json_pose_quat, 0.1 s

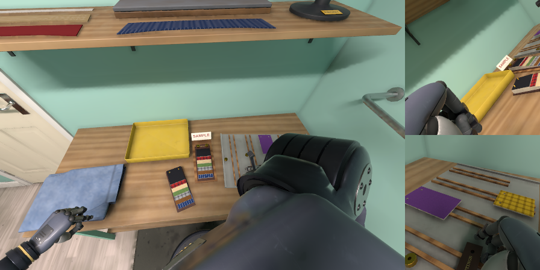R 188 -517 33, 44 -30 -85, -56 -83 0, 62, tips 15 -5 125, 15 99 126, 6 44 74, -10 40 66, -22 39 59. L 451 176 190, 18 -46 -87, -30 81 -50, 0, tips 21 -44 80, 18 -48 125, 6 -44 75, -10 -40 66, -22 -38 60. Base. Head -42 52. Camera 106 -51 795, 46 -41 -79, -67 -74 0
{"right": {"position": [0.188, -0.517, 0.033], "rotation": [0.082, 0.918, -0.282, 0.265], "gripper": 0.062, "thumb": [0.015, -0.005, 0.125], "index": [0.015, 0.099, 0.126], "middle": [0.006, 0.044, 0.074], "ring": [-0.010, 0.040, 0.066], "little": [-0.022, 0.039, 0.059]}, "left": {"position": [0.451, 0.176, 0.190], "rotation": [0.048, -0.173, 0.951, -0.252], "gripper": 0.000, "thumb": [0.021, -0.044, 0.080], "index": [0.018, -0.048, 0.125], "middle": [0.006, -0.044, 0.075], "ring": [-0.010, -0.040, 0.066], "little": [-0.022, -0.038, 0.060]}, "base": [0.000, 0.000, 0.000], "head": [-0.735, 0.906]}

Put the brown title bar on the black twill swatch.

{"right": {"position": [0.188, -0.518, 0.020], "rotation": [0.081, 0.918, -0.283, 0.264], "thumb": [0.014, -0.006, 0.124], "middle": [0.007, 0.044, 0.074], "little": [-0.021, 0.039, 0.059]}, "left": {"middle": [0.007, -0.044, 0.074], "ring": [-0.010, -0.040, 0.067]}}
